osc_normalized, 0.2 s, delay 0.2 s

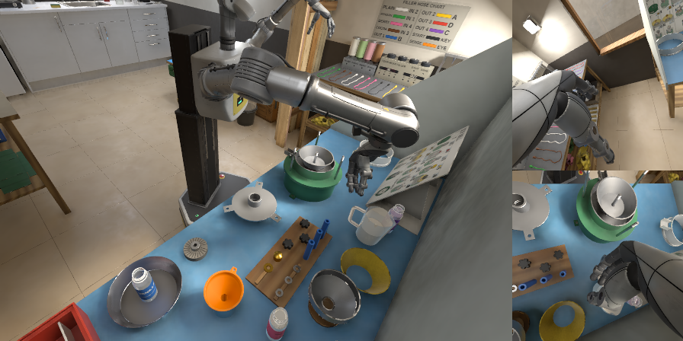R 640 -457 992, 15 -53 -83, -24 80 -55, 21, tips 15 32 135, 26 69 136, 6 69 135, -11 44 71. L 385 555 1197, 0 0 -100, -100 0 0, 104, tips 9 10 133, 25 -112 135, 7 -113 135, -11 -113 131. Base. Camera 473 -1026 1464, -18 74 -65, 95 29 7

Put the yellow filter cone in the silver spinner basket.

[0.059, -0.185, -0.203, 0.021, 0.014, 0.162, 0.59, 0.000, 0.000, 0.000, 0.000, 0.000, 0.000, 0.000, 0.000, 0.000, 0.000, 0.000, 0.000, 0.000, -0.003, 0.001, 0.000, 0.000, 0.000, -1.00, 0.000, 0.000, 0.000, 0.000, 0.000, 0.000, 0.000, 0.000, 0.000, 0.000, 0.000, 0.000, 0.000, 0.000, 0.000]
